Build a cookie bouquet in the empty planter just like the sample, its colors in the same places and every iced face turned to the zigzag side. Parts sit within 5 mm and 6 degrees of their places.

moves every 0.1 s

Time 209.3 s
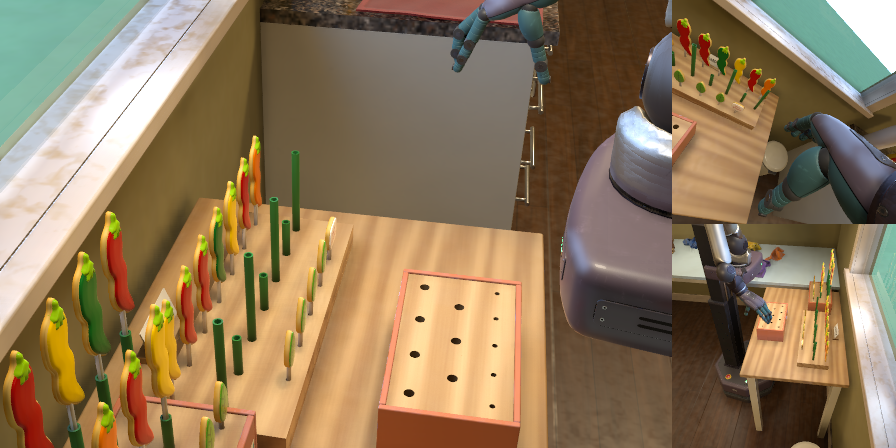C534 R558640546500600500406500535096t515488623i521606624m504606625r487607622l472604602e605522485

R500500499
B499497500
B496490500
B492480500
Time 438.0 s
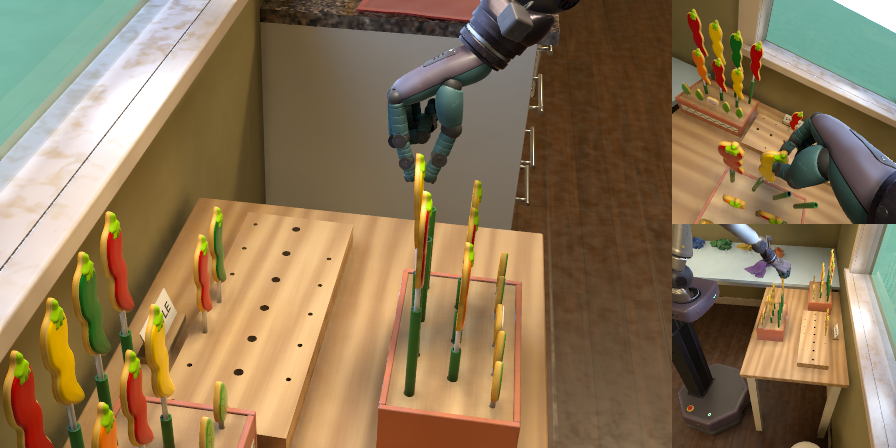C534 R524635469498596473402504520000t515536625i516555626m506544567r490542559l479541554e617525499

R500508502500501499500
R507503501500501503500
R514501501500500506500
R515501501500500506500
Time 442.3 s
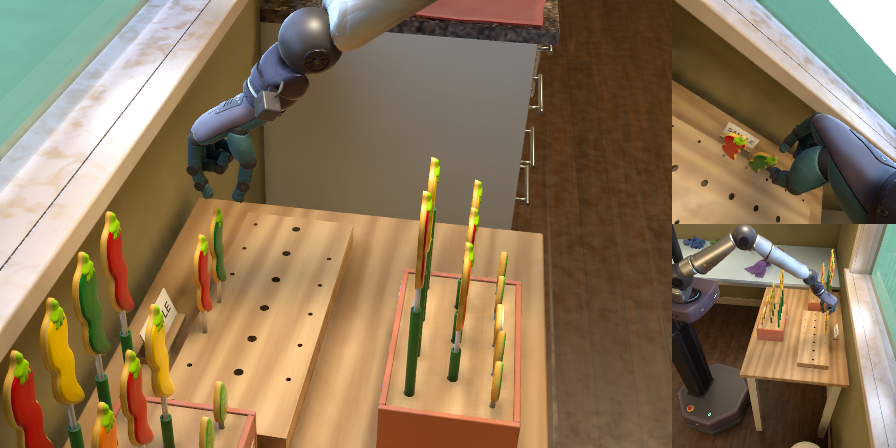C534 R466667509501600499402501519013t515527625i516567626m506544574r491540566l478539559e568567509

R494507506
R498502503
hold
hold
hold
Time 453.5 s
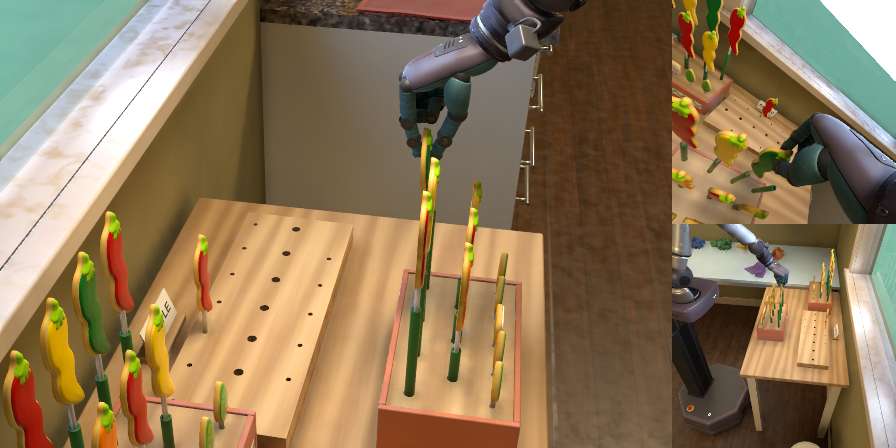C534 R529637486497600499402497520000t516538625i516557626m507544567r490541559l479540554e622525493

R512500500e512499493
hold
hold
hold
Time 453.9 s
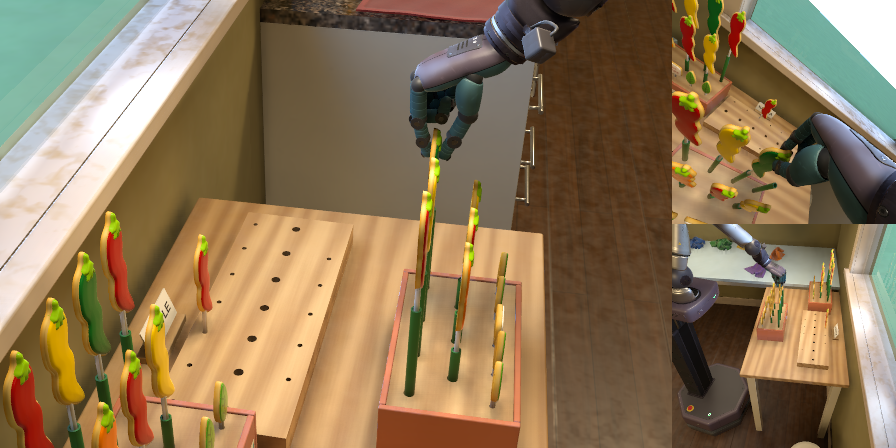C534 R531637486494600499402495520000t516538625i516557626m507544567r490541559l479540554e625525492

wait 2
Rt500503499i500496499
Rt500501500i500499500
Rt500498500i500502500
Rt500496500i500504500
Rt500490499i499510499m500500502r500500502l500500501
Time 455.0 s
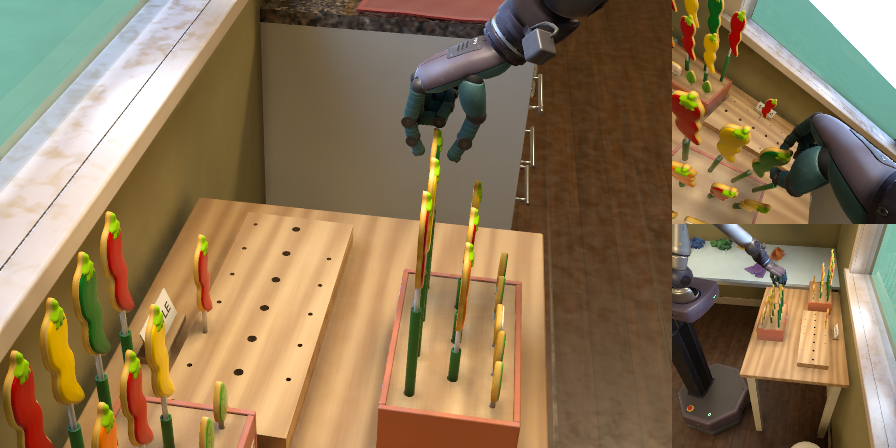C534 R531637486495600499402495520013t515527624i515567625m507543572r490541563l478540556e624525491

R502484501i500499500m500500502r500500502l500500502
R501471501
R501458501r500499502l500500502
R496448502
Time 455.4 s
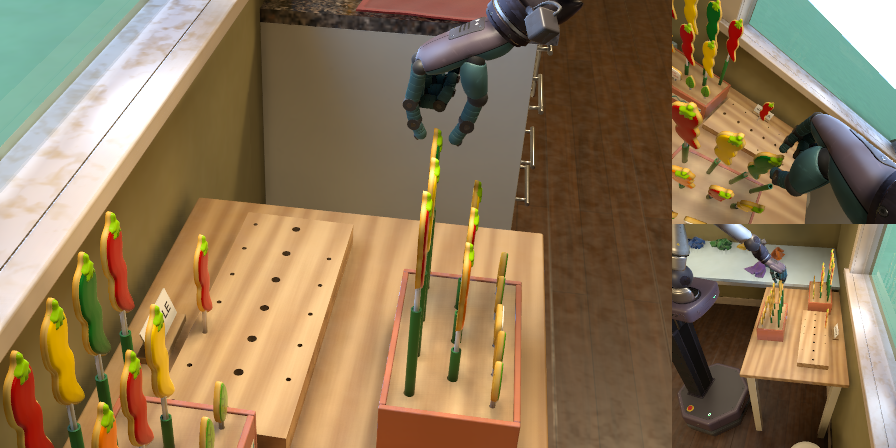C534 R531630486494600499402495521013t515527624i515566625m507543574r490541565l478540558e628523497

R489442502
R477454503l501499501
R462480504500499499500
R452508505
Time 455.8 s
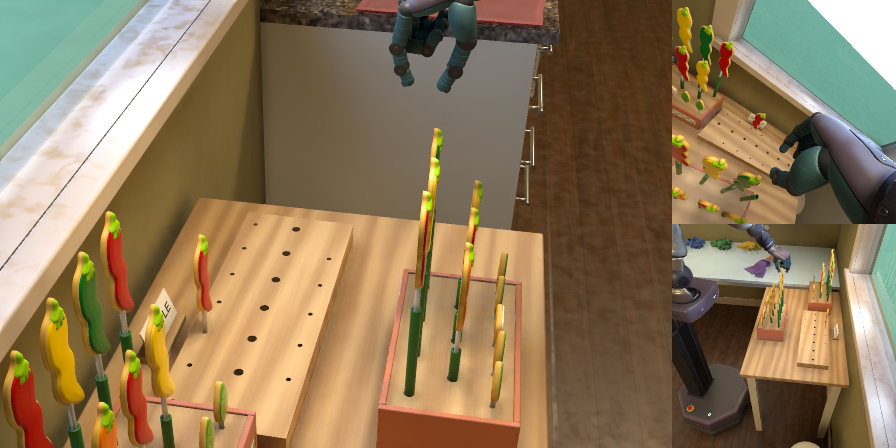C534 R525615486494600499402495520013t515527624i515566625m507543574r490540566l479539560e631522502

R447529506500500498500
R448540507500500499500
R449544507
R450546507500500500500
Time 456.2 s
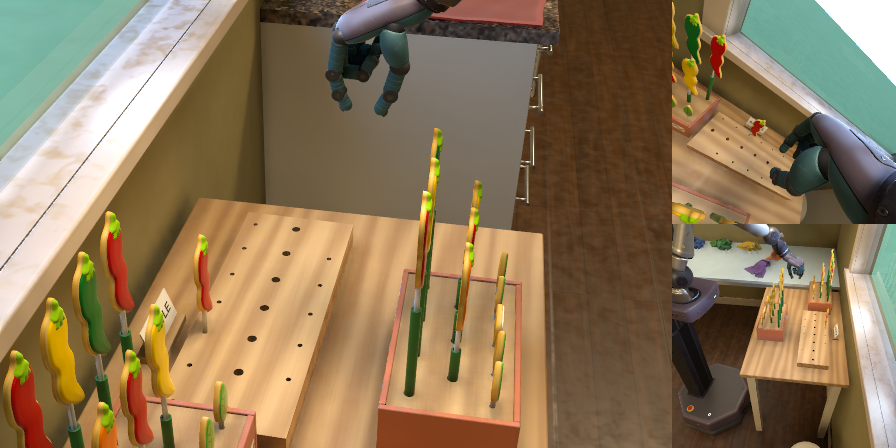C534 R508626488497600499402497520013t515527624i515566625m507543574r490540566l479539560e612528496

R450546506500500500500
R450546506
R450546506500500499500
R450546506
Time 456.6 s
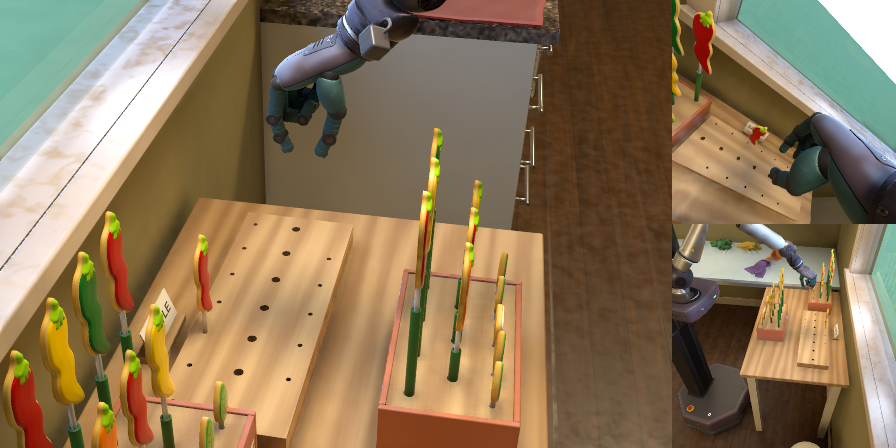C534 R493639490498600499402498520013t515527624i515566625m507543574r490540566l479539560e593540495

R450546506
R451546506500499500500
R451546506
R454543505
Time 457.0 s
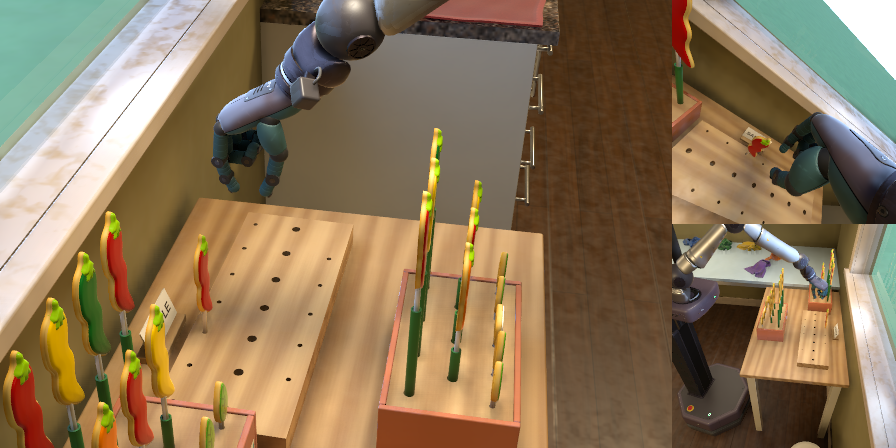C534 R475656492499600499402499519013t515527624i515566625m507543574r490540566l479539560e577555496

R459538505500500500500
R468530504
R477521504
R486513502
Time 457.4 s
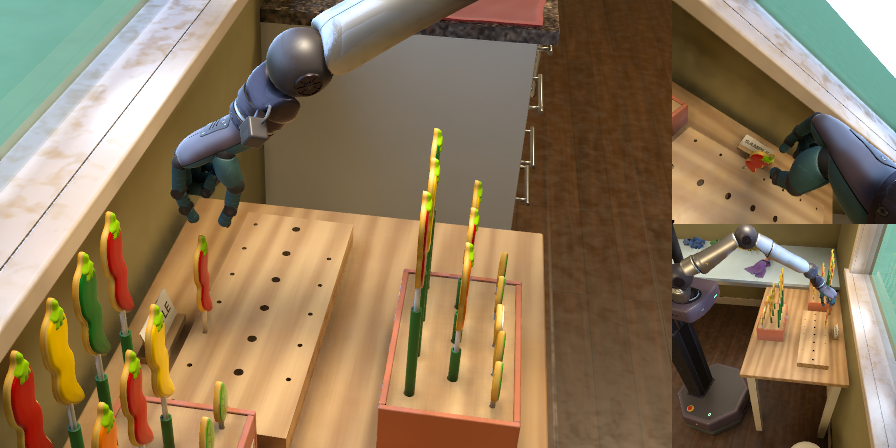C534 R463667494500600499402500519013t515527624i515566625m507543574r490540566l479539560e568570499

hold
R498502501500500500500
hold
hold
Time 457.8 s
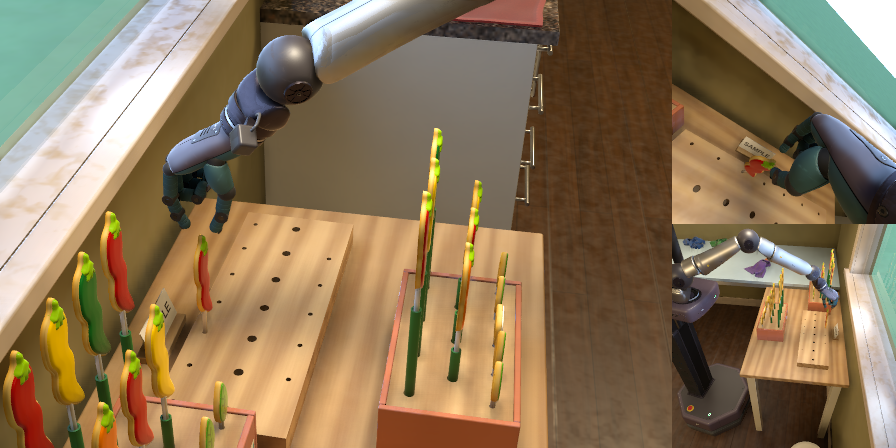C534 R461668494500600500402500519013t515527624i515566625m507543574r490540566l479539560e566573499

hold
R501503500
R501507500501500500500
R501514501
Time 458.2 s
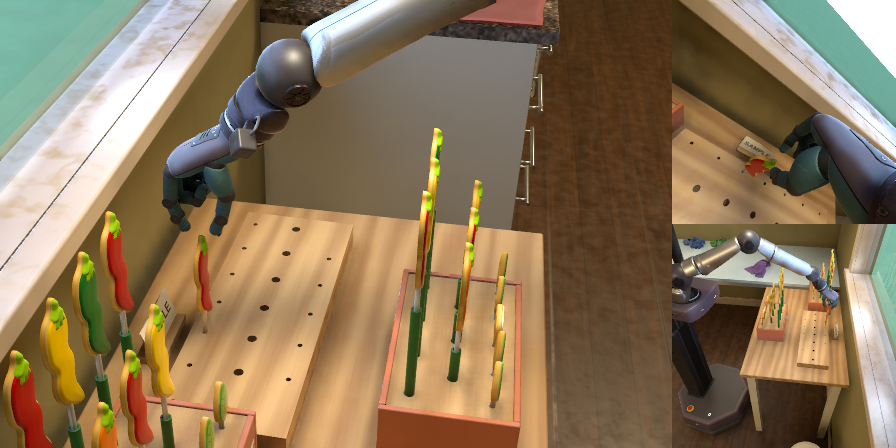C534 R461669494500600500402500519013t515527624i515566625m507543574r490540566l479539560e566574499

R501519501
R500522501
R500521501
R501517501
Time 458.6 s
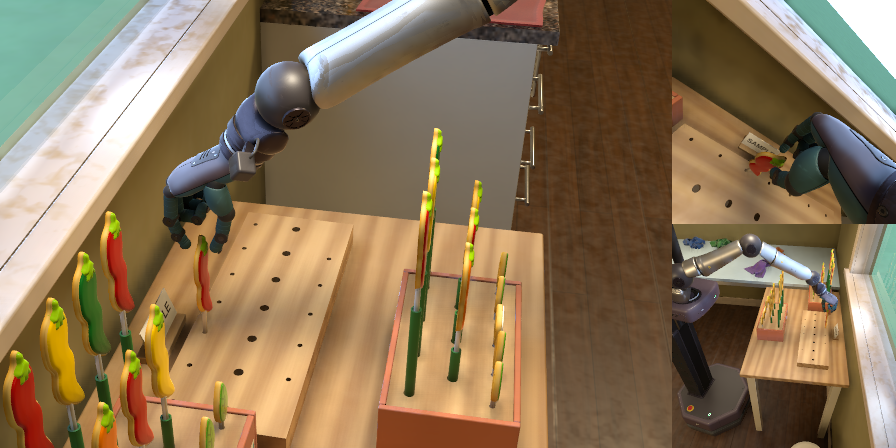C534 R460677494500600500402500519013t515527624i515566625m507543574r490540566l479539560e564579498

R501510501
R501505501
hold
hold
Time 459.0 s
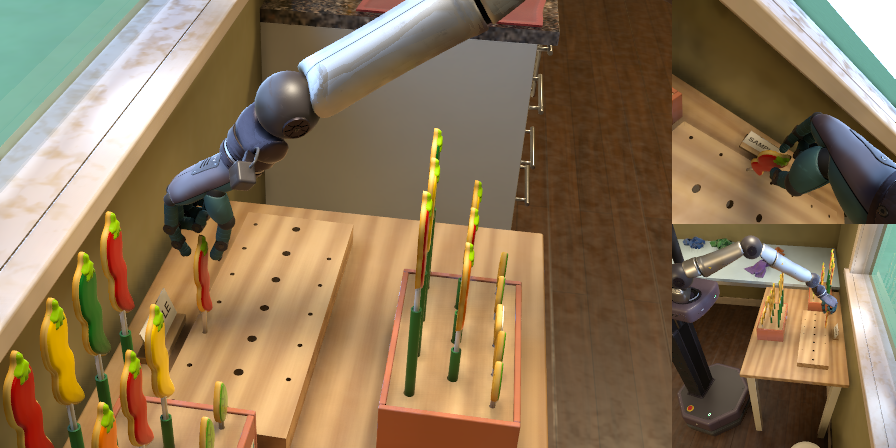C534 R460679494500600500402500519013t515527624i515566625m507543574r490540566l479539560e564581498

hold
Rt500505500i500495500
hold
Rt499505500i500495500
Rt499504500i500495500
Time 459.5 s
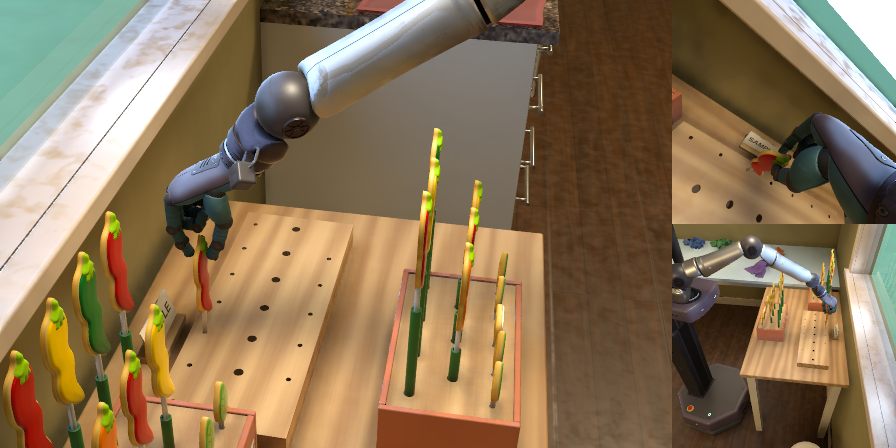C534 R460679494500600500402500519005t515532624i515561626m507543574r490540566l479539560e564581498

Rt500504500i501495500
Rt500504500i501495500
Rt500505500i501495500
Rt500503500
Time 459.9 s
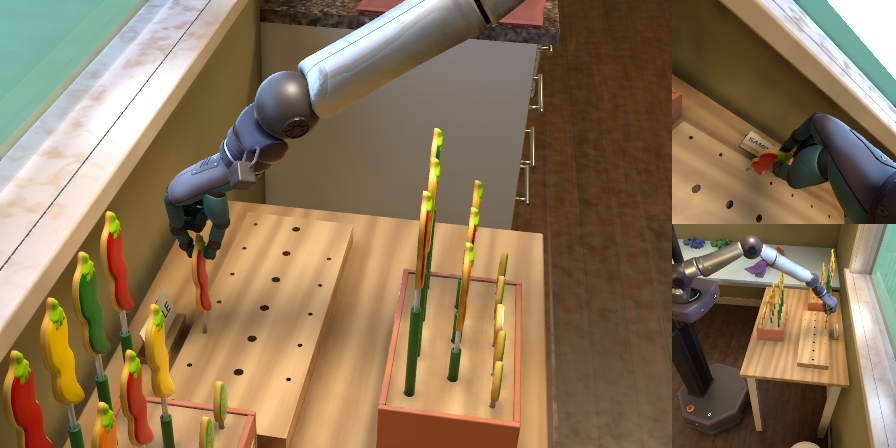C534 R460679494500600500402500519000t515536625i516557626m507543574r490540566l479539560e564581498

Rt500504498i500495498
Rt501508497i501492496m500500497r500500497l500500497
hold
Rt501509498i501492498m500500497r500500497
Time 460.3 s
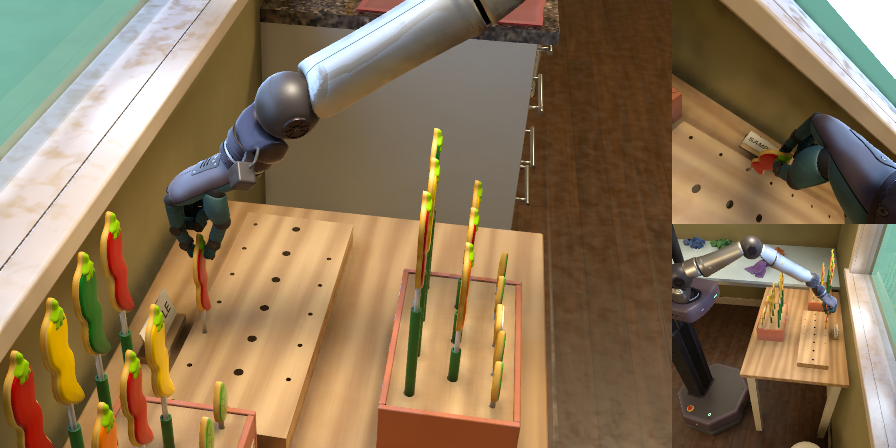C534 R460679494500600500402500519000t515536624i516555625m507543571r491540563l479539557e564581498

Rm500500497r500500497l501501498
Rt501508498m500500497l501501498
Rm500500497r500500497l500500498
Rm500500497r500500497l500500498
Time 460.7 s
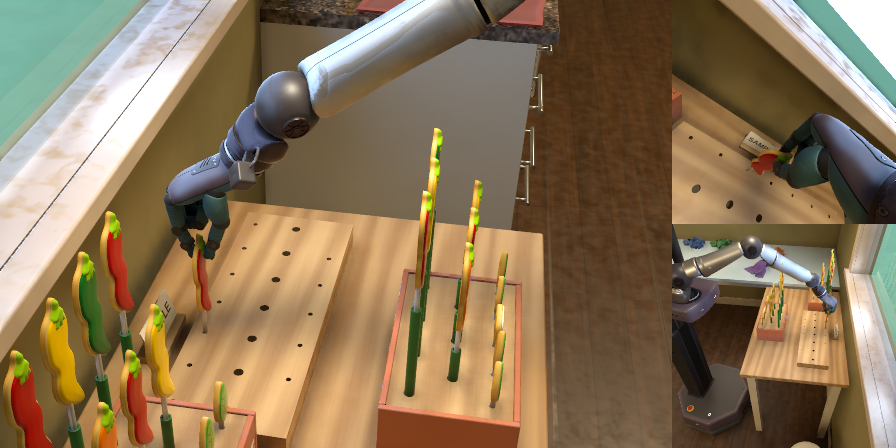C534 R460679494500600500402500519000t515536624i516555626m507543568r491540560l479540555e564581498

hold
R502494500t501507498m500500497r499501498l500501498
R502484500i501493498m500501498
R502471500t501506498r499502499
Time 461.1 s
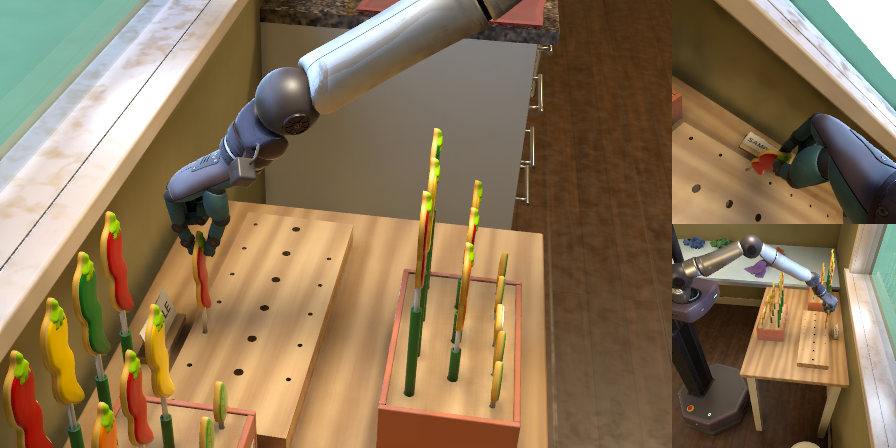C534 R460677494500600500402500519000t515536625i516555626m507544565r490541558l479541552e564580498

R502458501i501494498m500501500
R507448502m500500501r500501501l500500501
R513441503t501506498
R523440504m500500501
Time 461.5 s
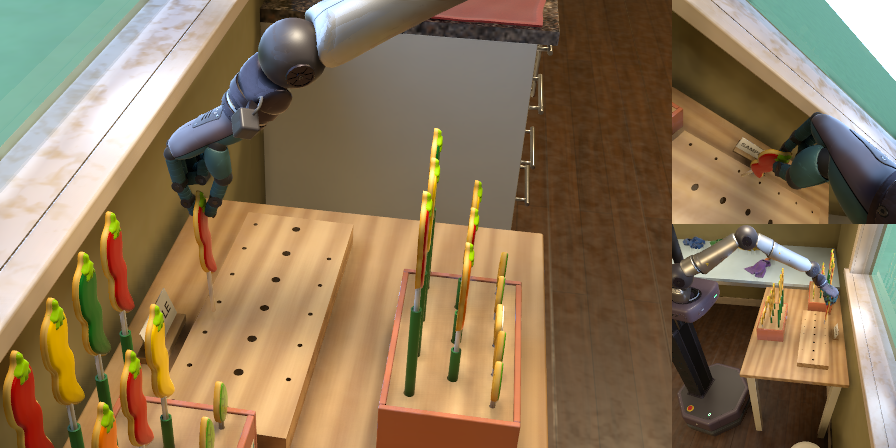C534 R462661494500600501402500519000t515536624i516555626m507544565r490542559l478541553e568570499

R534444505
R545451506
R553459508
R559466509500499500500
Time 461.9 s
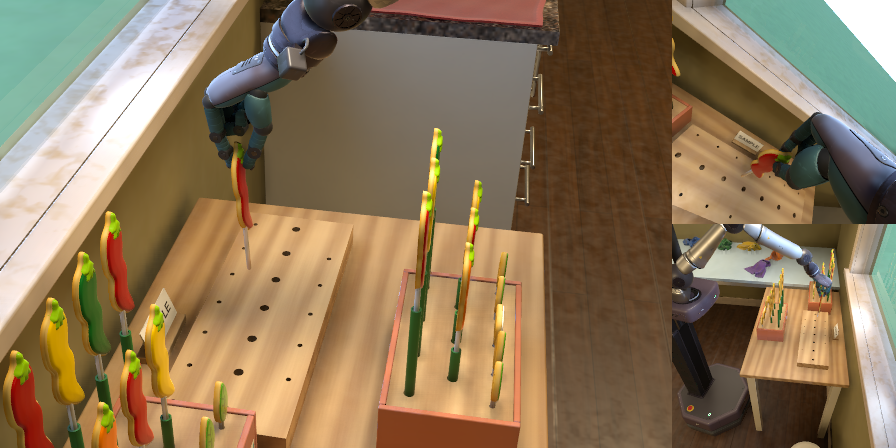C534 R473647496500600500402500519000t515536624i516555626m507544566r490542559l478541553e579552499

R562470509
R563471510
R563472510t501505499i501495498m500500501r500500501l501500501
R563472510
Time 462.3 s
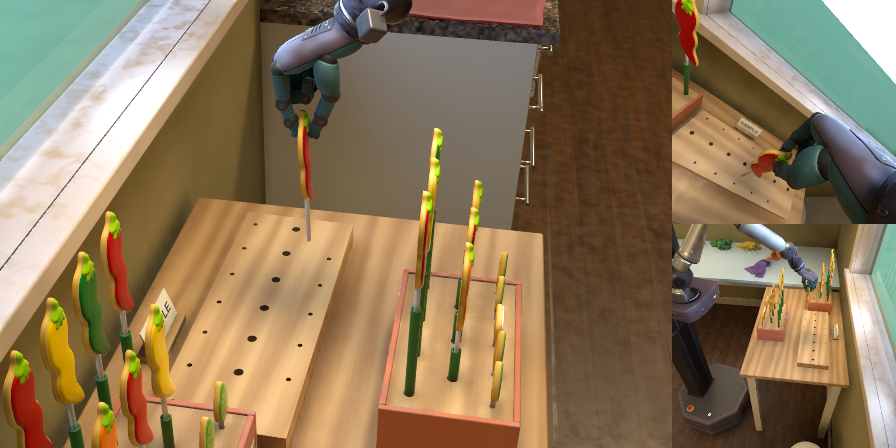C534 R495636499499600500402499518000t515536624i516555626m507544566r490542559l479541554e595537500

R563473509
R563473509
R563473510500499499500
R559474509
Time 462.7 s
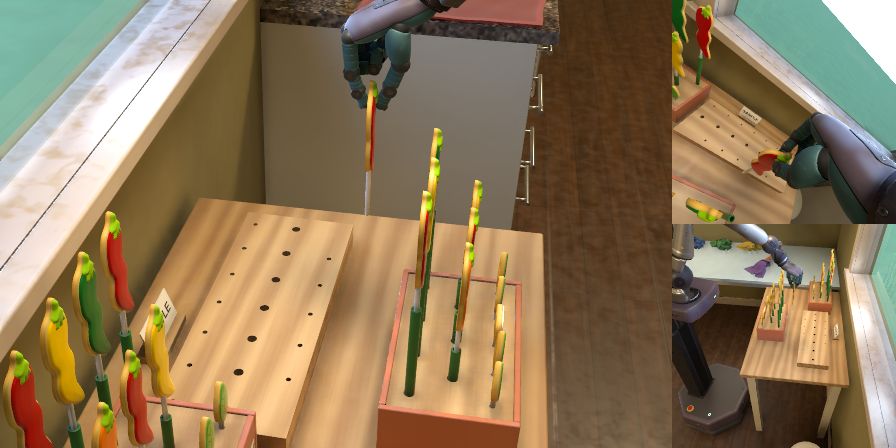C534 R515628501499600500402499518000t515536625i516555626m507544567r490542560l479541554e614527503

R552477508
R542482506
R531487505
R520491504
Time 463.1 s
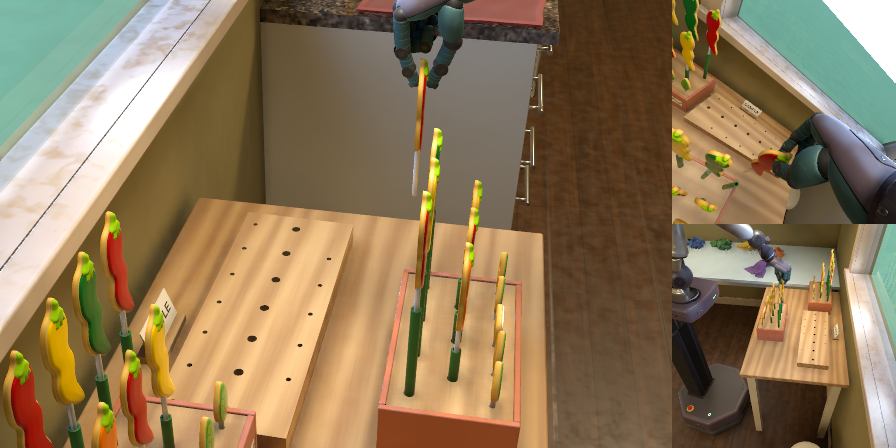C534 R528622503500600500402499517000t515536625i516555626m507544567r490542560l479541554e629522506

hold
hold
R503499501
hold
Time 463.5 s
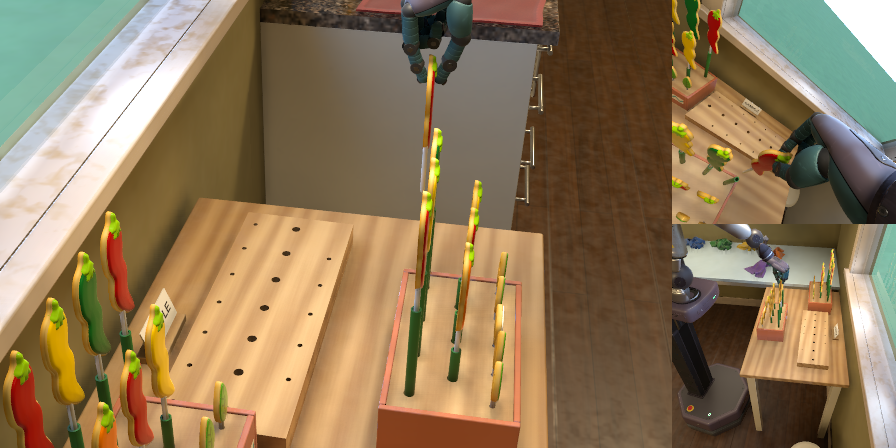C534 R530622503500600500402500517000t515536625i516555626m507544567r490542560l479541554e631521507

hold
R507504500
R511508499
R512511499
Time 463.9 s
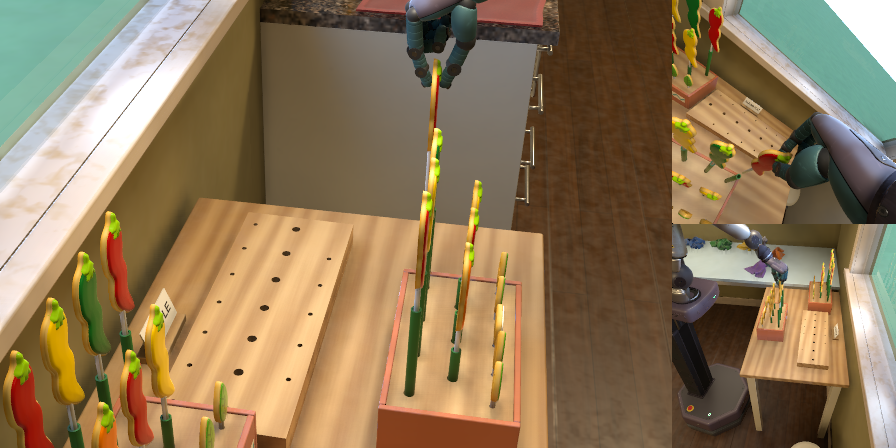C534 R531623503500600501402500517000t515536625i516555626m507544567r490542560l479541554e632521507

R509511499
R505509500
R503508501
R502507501
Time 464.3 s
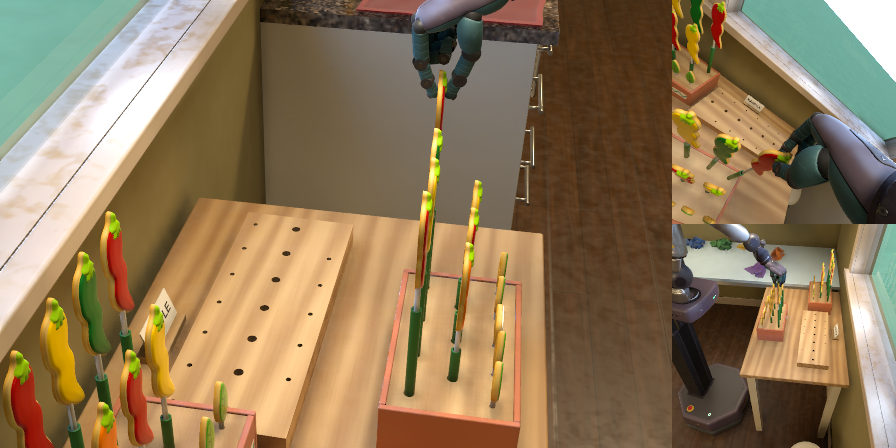C534 R533626502500600500402500517000t515536625i516555626m507544567r490542560l479541554e631521506

R502506501
R501506501
R501506501
hold
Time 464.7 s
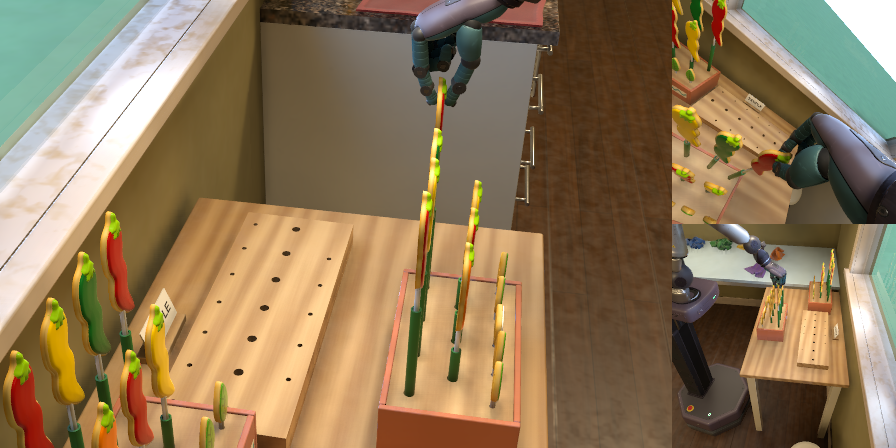C534 R533629503500600501402500517000t515536625i516555626m507544567r490542560l479541554e630522506

hold
hold
hold
hold
R498508500500502499500
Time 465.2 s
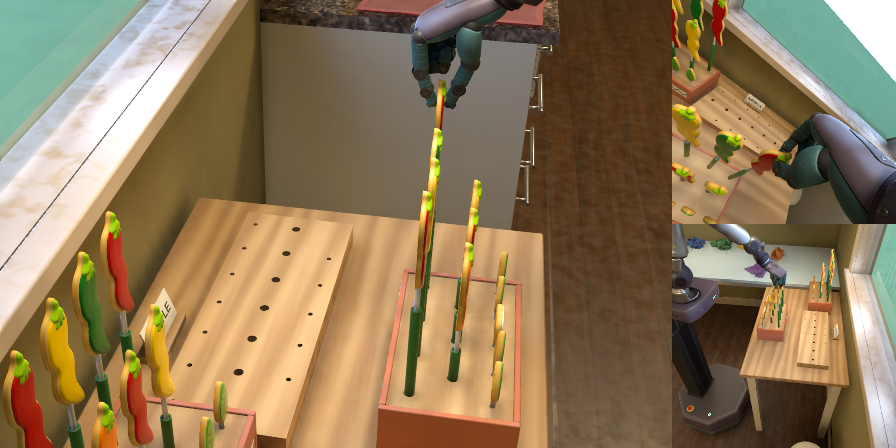C534 R533629502500600501402500517000t515536625i516555626m507544567r490542560l479541554e629522506

R494516500500504497500
R491520499500505496500
R491518500500504495500
R494513500
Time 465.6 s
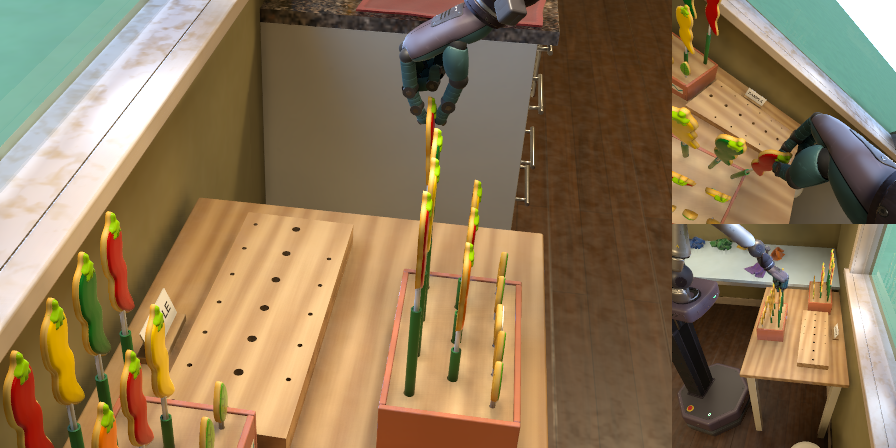C534 R530635502505600500403504522000t515536625i516555626m507544567r490542560l479541554e623523503

R499508501500501499500
R507504502500500503500
R513501501500500506500
R515500501500500506500
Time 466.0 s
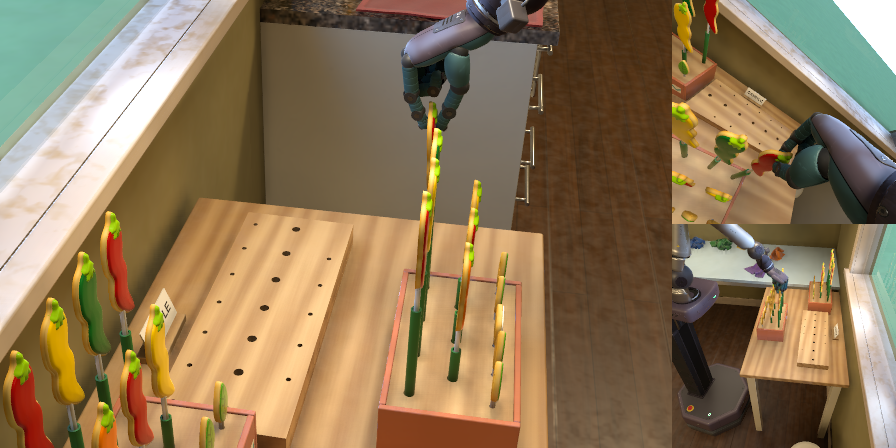C534 R531636502502600500403502522000t515536625i516555625m507544567r490542560l479541554e622524501

R512500500500500505500
hold
R504500501
hold
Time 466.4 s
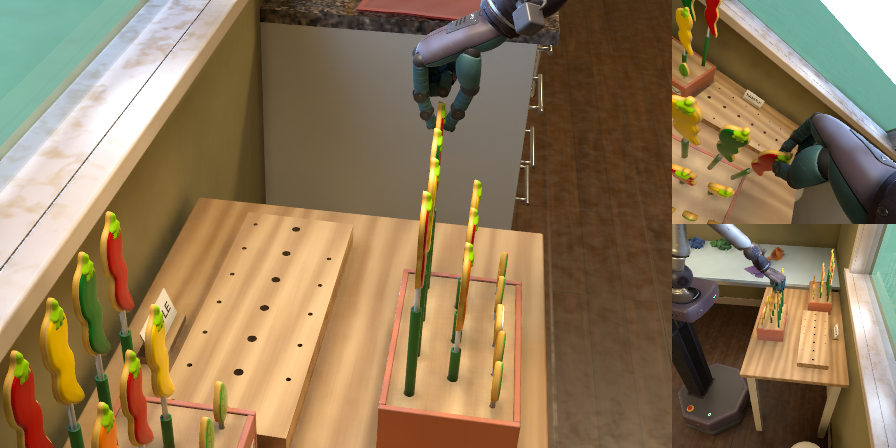C534 R533636502499600501403498522000t515536625i516555625m507544567r490542560l479541554e625523499

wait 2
Rt500503499i500498499
Rt500501500i500499500
Rt500498500i500502500
Rt500495500i500504500
Rt500490500i499510500m500500502r500499502l500499501
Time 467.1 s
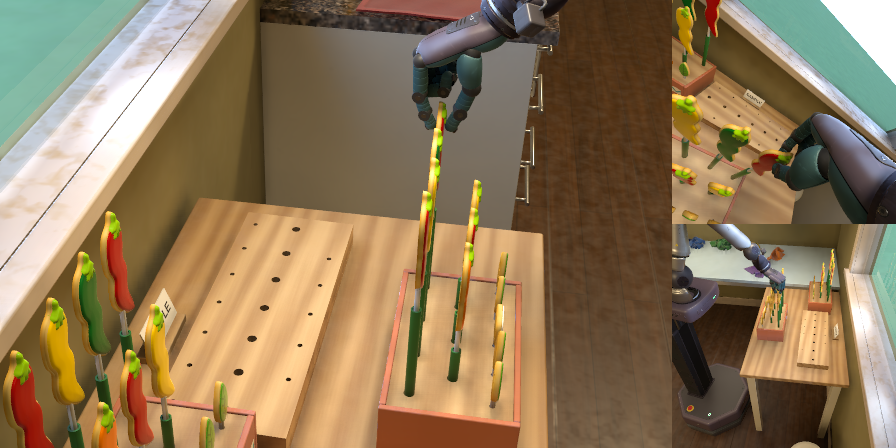C534 R533636502499600501403498522002t515534625i516557625m507545567r490542560l479541554e625523499

Rt500493500i499510500r500498503l500498503
Ri499506500r500498503l500499504
Rm499500502r500499503
hold
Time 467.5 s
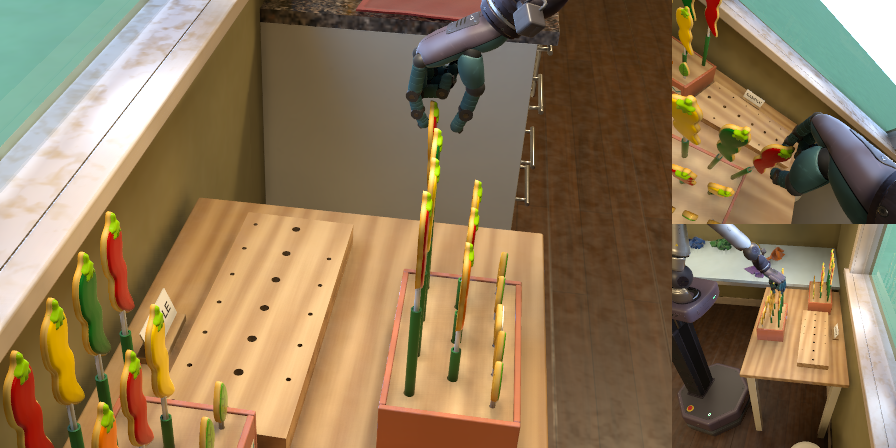C534 R533636502499600501403498522014t515527625i515566626m506544569r490540564l478539558e625523499

Rt500501500m500500502r500500502l500500501
R502494501m500500502
R502486501m500500502
R501473501m500500502r500501501l501500501
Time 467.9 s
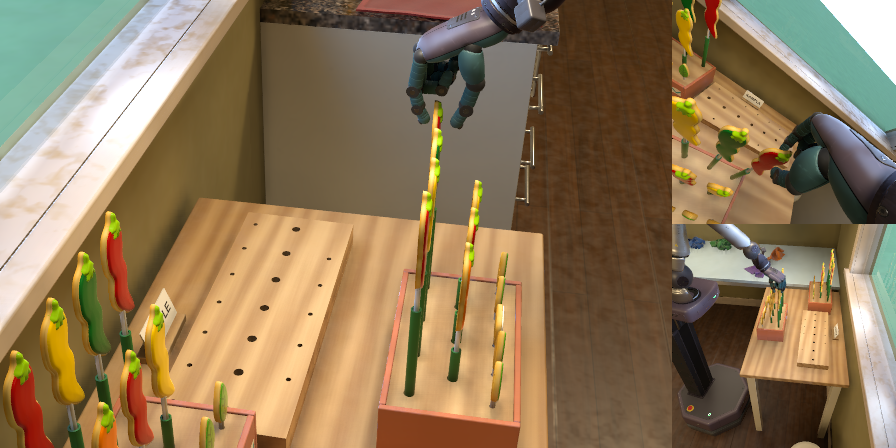C534 R533634502499600501403498522013t515528625i515566626m506544572r490540565l478539559e626523500

R502461501m500500502
R503450503
R508443505
R516447512m500499501
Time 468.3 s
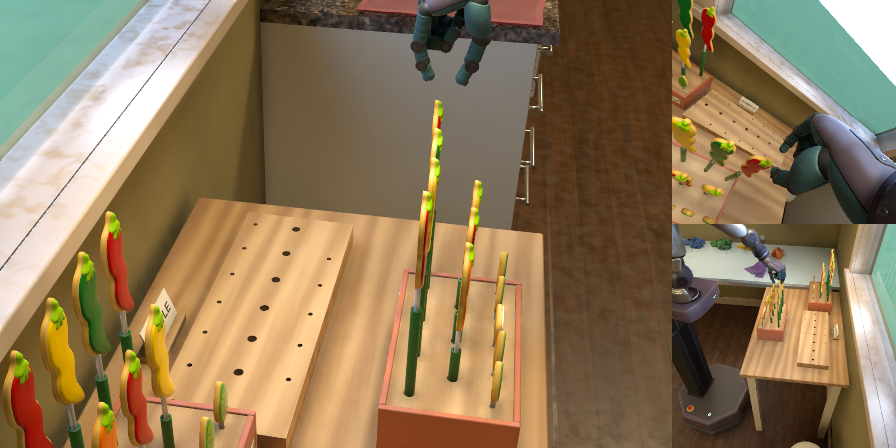C534 R534619503498600501403498522012t515528625i515566626m506544573r490540566l479539560e636521507

R529459520
R536478525m500500501
R536496526
R529508521
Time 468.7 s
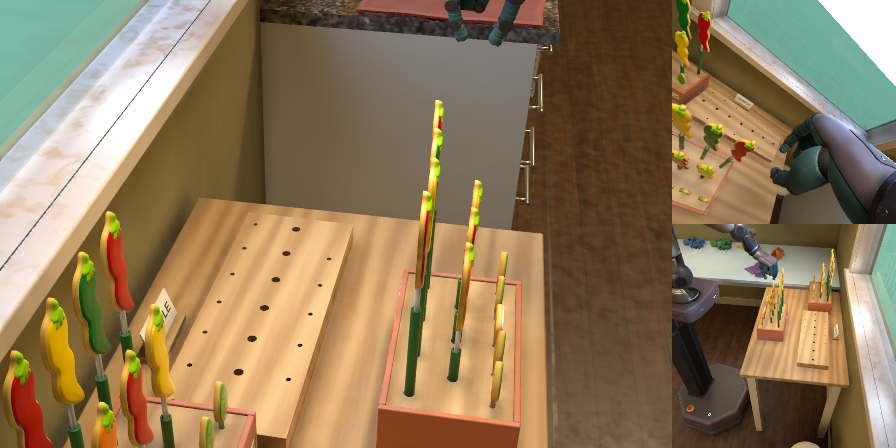C534 R545612510498600501403498522012t515528625i515566626m506544574r490540566l479539560e650520513

R518514513
R510513507
R504509503
hold
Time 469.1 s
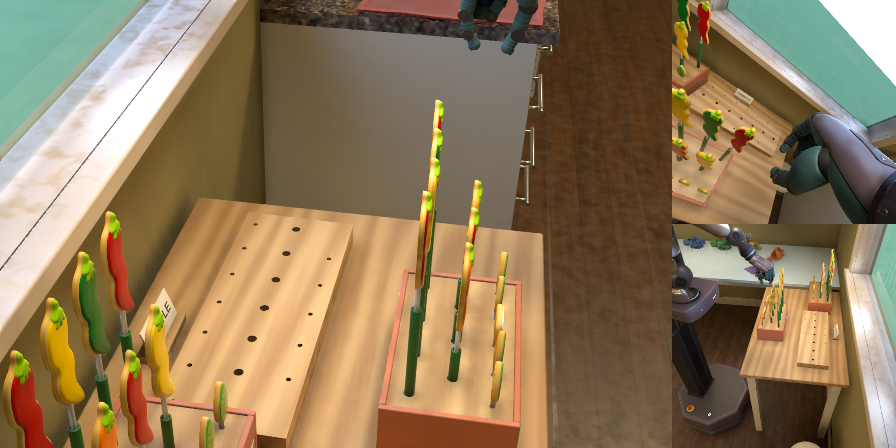C534 R548616512498600501403498522012t515528625i515566626m506544574r490540566l479539560e653520514

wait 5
R500500501
hold
hold
hold
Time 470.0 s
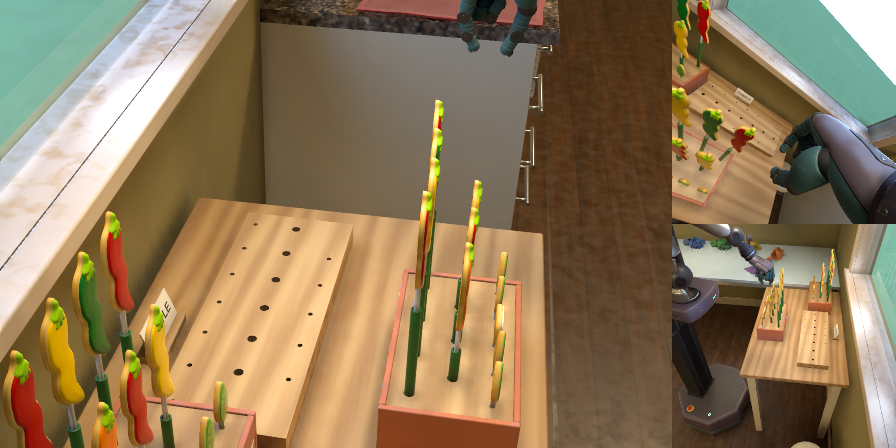C534 R548616512499600501403498522012t515528625i515566626m506544574r490540566l479539560e652520514

hold
hold
hold
hold
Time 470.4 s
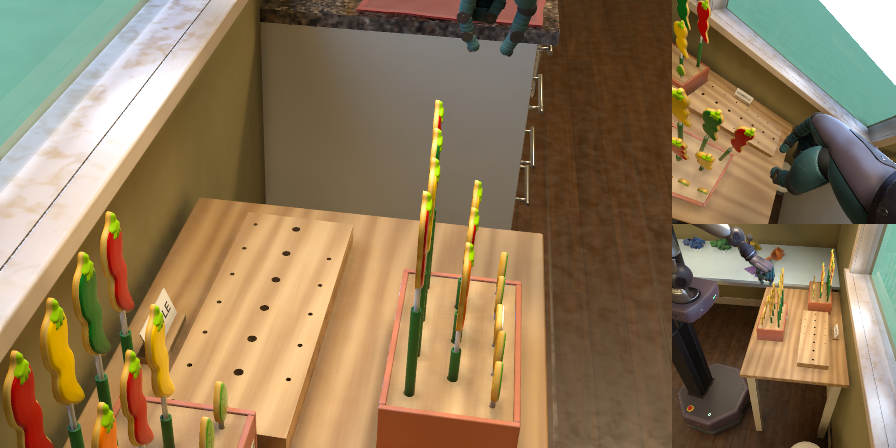C534 R548616513499600501403498522012t515528625i515566626m506544574r490540566l479539560e652520514

hold
hold
hold
hold
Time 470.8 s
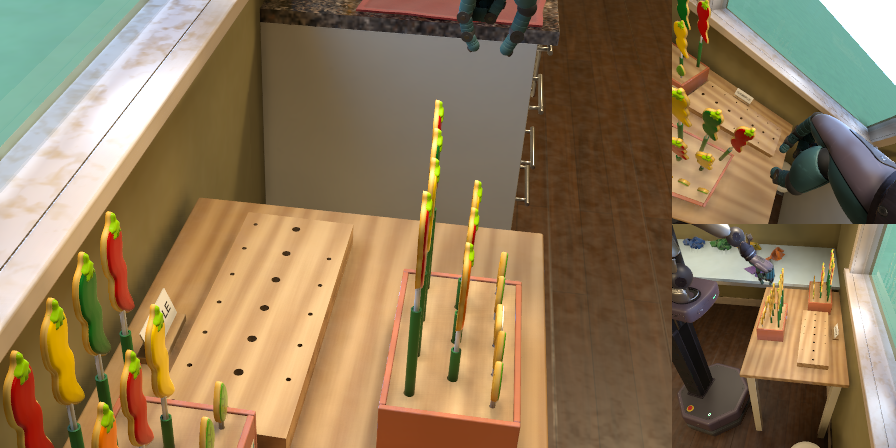C534 R548616513499600501403498522012t515528625i515566626m506544574r490540566l479539560e652520514

done
